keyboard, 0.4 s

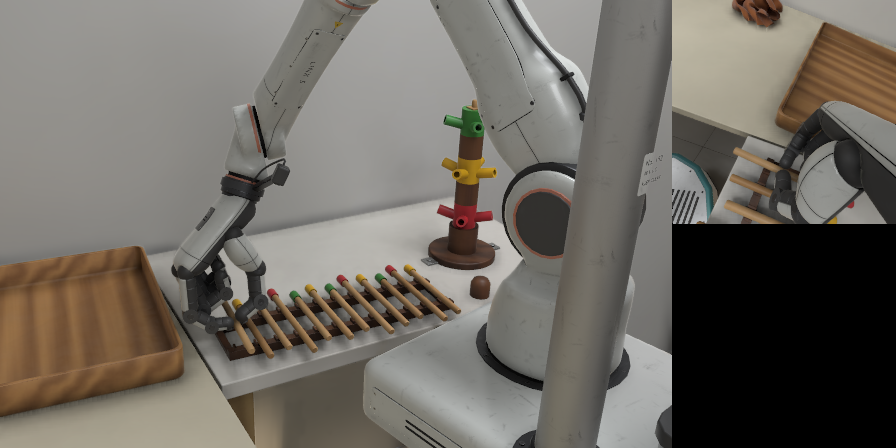R -138 580 938, 32 93 -16, -89 24 -38, 0, tips 24 53 154, 26 78 157, 9 62 92, -14 58 82, -31 58 74. Base. Camera 617, 1 40 92, 100 -2 0

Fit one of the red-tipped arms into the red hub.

> d51 r16 w23 e17 l3 thumb 0 1 0 index 0 -1 0 middle 0 1 -1 ring 0 1 -1
